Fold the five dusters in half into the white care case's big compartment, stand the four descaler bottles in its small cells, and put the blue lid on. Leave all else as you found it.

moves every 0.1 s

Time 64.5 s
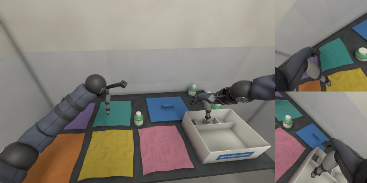C535 R576603348500600500476500597096t515488623i521606624m504606625r487607622l472604602e610503270 L459603361500600500524500403096t515512623i521394624m504394625r487393622l472396602e411588288 E486536

hold
E490505
E464517
E431533
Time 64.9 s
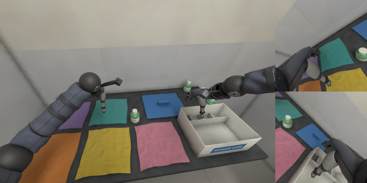C537 R571602352500600500472500596096t515488623i521606624m504606625r487607622l472604602e608502275 L453602360500600500528500404096t515512623i521394624m504394625r487393622l472396602e408588284 E483537

E403547
E392552
E401547
E430533
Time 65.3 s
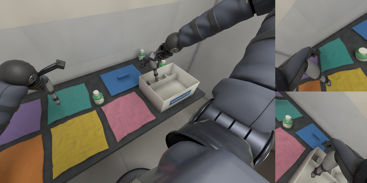C549 R508597373500600500432500573096t515488623i521606624m504606625r487607622l472604602e575498321 L399597328500600500568500427096t515512623i521394624m504394625r487393622l472396602e393583240 E457550

hold
hold
hold
hold
hold
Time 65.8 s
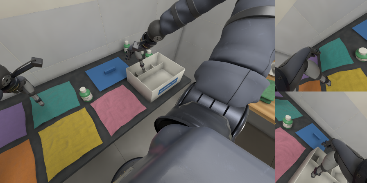C552 R496597374500600500426500567096t515488623i521606624m504606625r487607622l472604602e567497328 L391597319500600500574500433096t515512623i521394624m504394625r487393622l472396602e392582231 E452552

hold
R500500498t500501500i500499500m500498500r500499500l500499501e504503500 L506500500500501500500t500499500i500501500m500502500r500502500l500501501
R499500496t500505502i500497501r500495500l500497502e508506501 L513500500500502500500t500495502i500503501r500505500l500503502
R498500493499500501500t500503501m500497500r500497500l500498501e508506501 L521500499501503499500t500497501m500503500r500503500l500502501
R498500491t500510503i500494502r500493500l500495503 L527500500501504499500t500490503i500506502r500507500l500505503e501499502
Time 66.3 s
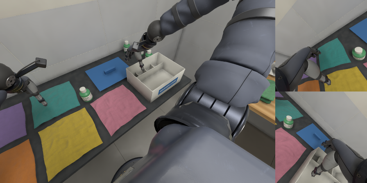C552 R495597373499600499426500567096t515491624i521603625m504604625r488603622l472602604e569499328 L396597319501600501573500431096t515509624i521397625m504396625r488397622l472398604e393583232 E452552

R497502489499501501500t500520503i500489503m500496501 L534502500501505499500t500480503i500511503m500504501r500505500e497493501
R496503487499501501500t500506500i500492500m500493500r500494500l500496502 L540502499501506498500t500494500i500508500m500507500r500507500l500504502e498492503
R497504487498501502500t500504499i500493499m500488500r500495500l500496502 L543504499501506498500t500496499i500507499m500511500r500505500l500504502e499492505
R497505486t500497498i500496498m500489500r500492500l501494503 L543505500501506498500t500503498i500504498m500511500r500508500l501506503e500490507
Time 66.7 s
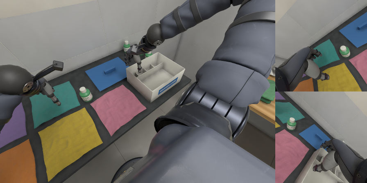C552 R494598367497600498426500568077t515503626i521592626m504597625r488596622l472597606e573502329 L412598319503600502567500426077t515497626i521408626m504403625r488404622l472403606e392580233 E452552

R496507486498501501500t500505499i500494499m500490500r500495500l500496502 L542507500501506498500t500495499i500506499m500510500r500505500l500504502e503495508
R495508486t500506500i500498500m500499500r500494500l500495502 L542508500501506498500t500494500i500502500m500502500r500505500l500505502
R495511487499501501500t500501500i500498500m500498500r500497500l500494501 L542511500501506498500t500500499i500502500m500502500r500503500l500501501
R495513486499500502500t500506500i500492500m500491500r500492500l500492501 L541513501501506498500t500494500i500508500m500509500r500509500l500508501
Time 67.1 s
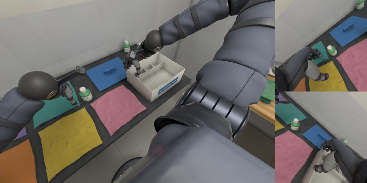C552 R492601362496600496427500569067t515507625i521589626m504589626r488589622l472590609e577509331 L430601319505600503560500420067t515493625i521411626m504411626r488411622l472409609e396581237 E452552

R495516486498500502500t500501500i500499500m500499500r500495500l500496500 L539516502501506499500t500499500i500501500m500501500r500505500l500505500
R494520486t500511499i500495500m500498499r500495500l500499500 L537520503501505499500t500487500i500506500m500503500r500505500l500505500
R492527486t500503500i500495500m500495500r500495500l500495500 L530527506501503499500t500496500i500505500m500505500r500505500l500500499
R490533487t500503500i500496500m500495500r500495500 L522533508501502499500i500504500m500505500l499503498
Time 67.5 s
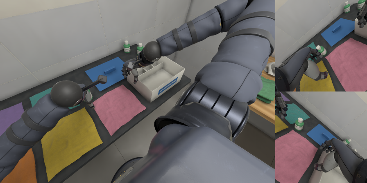C552 R489610356494600494427500569055t515514624i521582626m504584625r488583622l472584609e580523337 L445610321507600504554500416053t515485625i521418626m504416626r488418622l474419611e402587242 E452552

R491536491t500503500i500495500m500495500r500495500 L515536508t500498500i500505500m500505500r500505500
R494537494500500501500t500503500i500498500m500499500 L509536506t500495499m500501499e508513498
R497535497500501501500t501516498i500492499m500496499e518589491 L505535504t499500500i500501500m500501500r500501500l500496499
R498534497t500500499i500499500m500499500e513588483 L503534502t500495499i500504499m500503499l500499500
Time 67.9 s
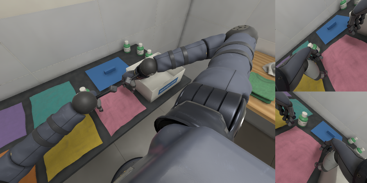C552 R486625353494600494428500569045t515518624i521577625m504579625r488578622l472580609e585554339 L450625324507600505554500416046t515483624i521423626m504421625r488422622l472420609e406593241 E452552

R497533496500500500500t501511498i500493499m500495499 L503533501t501484497i500509498m500506499
R495531497t499494500i500502500m500499500 L502530501t500496500i500503500m500501500
R496528498t500496501 L500527501t500504501i500497501m500500501
R497522499 L500522500
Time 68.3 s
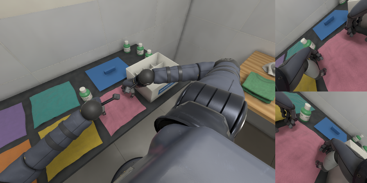C552 R485637352494600494428500569038t515522623i521574625m504576625r488578622l472580609e586576334 L451637324507600505554500416034t516475623i521428625m504424625r488422622l472420609e409598239 E452552

R499515499 L501516500i500497500
R499507499t500499500 L501508500
L500502500
R500500500
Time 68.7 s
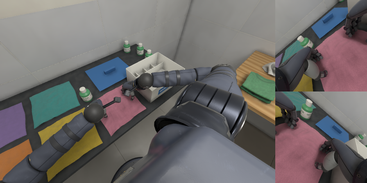C552 R485643352494600494428500569045t515517624i521576625m504577625r488578622l472580609e585580332 L451643324507600505554500416044t515483625i521423625m504423626r488422622l472420609e410600238 E452552

hold
R500501500 L500500500
R500503499 L500504500
R500505499 L500507500
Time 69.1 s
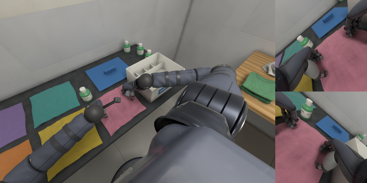C552 R485644352494600494428500569045t515517624i521576625m504577625r488578622l472580609e585581332 L451644324507600505554500416044t515483625i521423625m504423626r488422622l472420609e410601238 E452552

R500505500 L500508499
R500503500 L500508500
R500501500 L500506500
R500501500 L501504500
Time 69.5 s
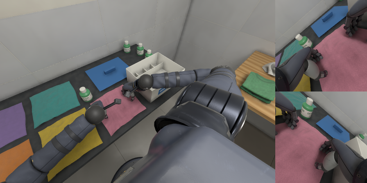C552 R485645352494600494428500569045t515517624i521576625m504577625r488578622l472580609e585582332 L451646325507600505554501416044t515483625i521423625m504424625r488422622l472420609e411602237 E452552

R500502500
hold
R500501501 Lm500499500
hold
Lm500498501
Lt500501500
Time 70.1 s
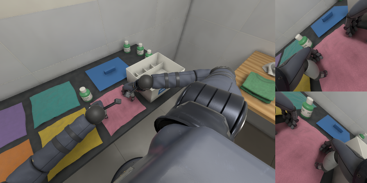C552 R485646352494600494428500569045t515517624i521576625m504577625r488578622l472580609e585582332 L451646325507600505554500416044t515483624i521423625m504424625r488422622l472420609e411602237 E452552

R500501500
R500503500
R500505500 L500503499
hold
